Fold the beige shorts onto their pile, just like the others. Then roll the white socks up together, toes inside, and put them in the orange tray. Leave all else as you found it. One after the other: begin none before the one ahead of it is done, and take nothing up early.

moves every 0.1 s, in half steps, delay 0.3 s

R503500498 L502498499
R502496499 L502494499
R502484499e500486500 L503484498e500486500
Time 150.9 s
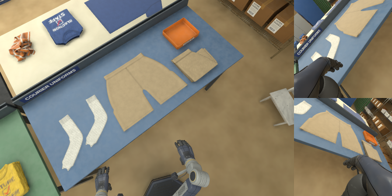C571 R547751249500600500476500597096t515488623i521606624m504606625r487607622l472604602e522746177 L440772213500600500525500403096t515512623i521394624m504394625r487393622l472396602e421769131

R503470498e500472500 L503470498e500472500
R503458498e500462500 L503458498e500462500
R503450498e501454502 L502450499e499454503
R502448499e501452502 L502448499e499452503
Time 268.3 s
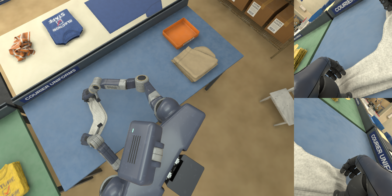C571 R390795349499600504404500471044t515517624i521576625m504576625r487577622l472579609e492739356 L398795275500600498597500475044t515483624i521424626m504424625r487423621l473421609e469779216

R540460497 L492472486501526502500
R540462497497502499500 L492474486501526502500
R541462499497502499500 L492474486500524500500
R539462500497502499500 L492472486500524500500
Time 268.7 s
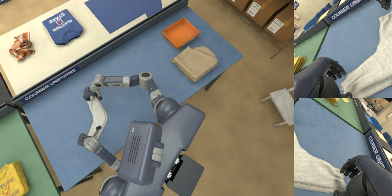C571 R397785349499600502404500472044t515517624i521576625m504576625r487577622l472579609e500736361 L396788273499600498591500458044t515483624i521424626m504424625r487423621l473421609e469779219

R537464499e527486514 L491474489502524499500
R524476497 L495484491500514500500
R510492497499500498500 L500494496500504500500
hold
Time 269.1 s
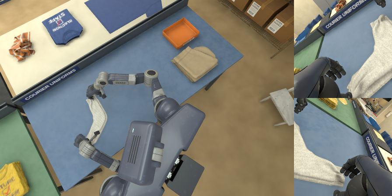C571 R406777349499600500404499473044t515517624i521576625m504576625r487577622l472579609e507735365 L394782270499600499582500442044t515483624i521424626m504424625r487423621l473421609e467779224

hold
hold
hold
R509494499 L502500499500508500500
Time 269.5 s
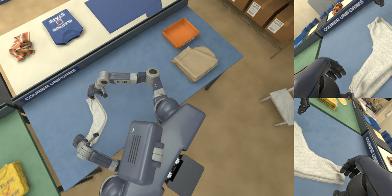C571 R407777349500600500404500473044t515517624i521576625m504576625r487577622l472579609e508734365 L393782270499600499581500441044t515483624i521424626m504424625r487423621l473421609e466778224

R517492502 L503500501500518500500
R523490503 L503500501500524500500
R527490503 L503500501500524500500
R531488505 L504500502500526500500
R534488503500502500500 L505500501500528500500
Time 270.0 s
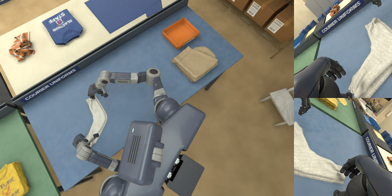C571 R408776349500600500404500473044t515517624i521576625m504576625r487577622l472579609e510734365 L394782270499600499576500436044t515483624i521424626m504424625r487423621l473421609e466778224

R540488504 L505502501501530502500e495496515
R542488505 L505502501501530502500
R548486507500502500500 L505502501500532500500
R552486506 L503504501500532500500
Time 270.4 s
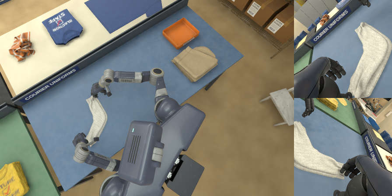C571 R415773350500600500404500474044t515517624i521576625m504576625r487577622l472579609e516735366 L394782271499600499562500422044t515483624i521424626m504424625r487423621l473421609e464778226

R557486506500502500500e551498500 L503506501500532500500
R560486507499502498500 L504506502500532500500
R563486509499504498500 L504506502500530500500
R566486510500504500500 L503506501500530500500
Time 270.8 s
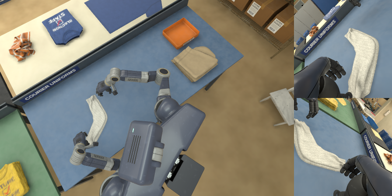C571 R425771352499600500403499475044t515517624i521576625m504576625r487577622l472579609e526736366 L395783271498600499541500409044t515483624i521424626m504424625r487423621l473421609e462777229

R568486509502504499500 L503506501500530500500
R570488508502504499500 L503508501500530500500
R571488507499504498500e564500479 L503508501500528500500
R572488509499504498500e565498476 L503508501500526500500
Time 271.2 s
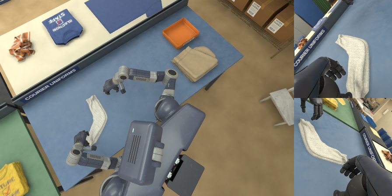C571 R441768354499600500402499478044t515517624i521576625m504576625r487577622l472579609e542737364 L396784272497600500516500401044t515483624i521424626m504424625r487423621l473421609e458776233

R571488510500504500500e563500472 L503510501500524500500
R570490508500504500500 L503510501500524500500
R570490508499506498500 L503510501500522500500
R568490509499506498500 L503512501500520500500
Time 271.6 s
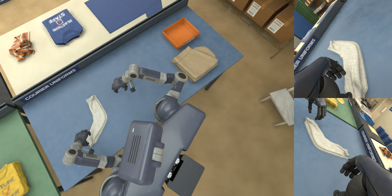C571 R456765356500600500402500481044t515517624i521576625m504576625r487577622l472579609e557738357 L396786273497600500495500400044t515483624i521424626m504424625r487423621l473421609e455775234

R568490509500506500500 L502514499500518500500
R569492506500506500500 L500516500500516500500
R567492507499508498500 L502518499500514500500
R561492506499508498500e540496458 L502518499500512500500
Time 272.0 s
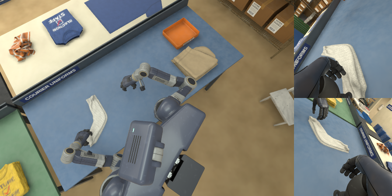C571 R471763359499600500401499485044t515517624i521576625m504576625r487577622l472579609e569739348 L397789274497600500478500402044t515483624i521424626m504424625r487423621l473421609e453774235

R557494506502506499500e529506458 L502516499500512500500
R549496504502504499500e488558456 L500514500502510499500
R529498502499504498500e469566472
R509498499e480530493 L499502498
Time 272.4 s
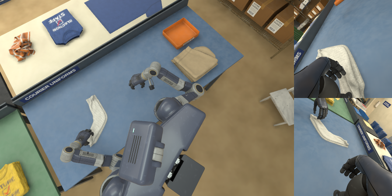C571 R486762360499600500400499491044t515517624i521576625m504576625r487577622l472579609e578741337 L397793274498600500468500405044t515483624i521424626m504424625r487423621l473421609e452774235

R502498499 L501500497500500500500
hold
hold
L501498497
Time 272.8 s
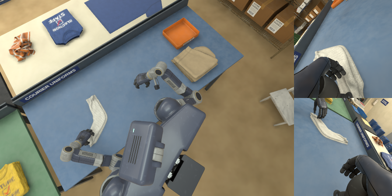C571 R491761361500600500400500493044t515517624i521576625m504576625r487577622l472579609e574749333 L397795274498600501465500406044t515483624i521424626m504424625r487423621l473421609e452774235

hold
L500498496
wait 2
L501500497
hold
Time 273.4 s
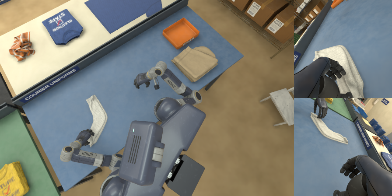C571 R491761361500600500400500493044t515517624i521576625m504576625r487577622l472579609e574749333 L397794274498600501465500406044t515483624i521424626m504424625r487423621l473421609e452774235

L501506497
L501520497
L499528498
L499524498
L501518497
